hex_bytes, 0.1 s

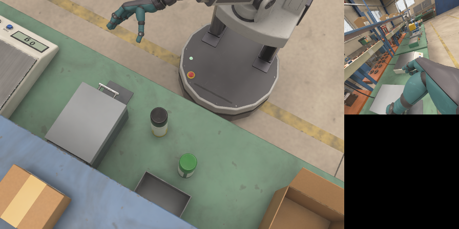R -133 1120 649, -39 46 -80, -87 12 49, 93, tips 15 -10 122, 21 103 119, 4 105 123, -13 105 119, -28 101 98. Camera 1544, 2 95 31, 100 -2 0

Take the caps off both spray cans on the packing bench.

75677C8AB8597697D4000800800800800800800800800800800800800800800800
